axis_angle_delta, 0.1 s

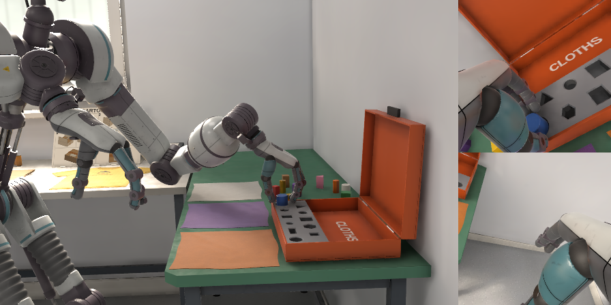R 538 -297 223, 0 0 -100, 100 1 0, 119, tips 21 -14 152, 30 130 154, 6 130 155. L 685 303 71, 0 0 -100, -90 -43 0, 39, tips 22 -28 154, 30 -87 155, 5 -87 155. Camera 1138 -1027 461, -41 89 -18, 91 42 -4

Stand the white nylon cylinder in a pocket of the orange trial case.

right position: 0.0 0.0 0.0; thumb: 0.0 0.0 0.0; index: 0.0 0.0 0.0
left position: 0.0 0.0 1.2; thumb: 0.0 0.0 0.0; index: 0.0 -0.1 0.0; middle: 0.0 -0.1 0.0
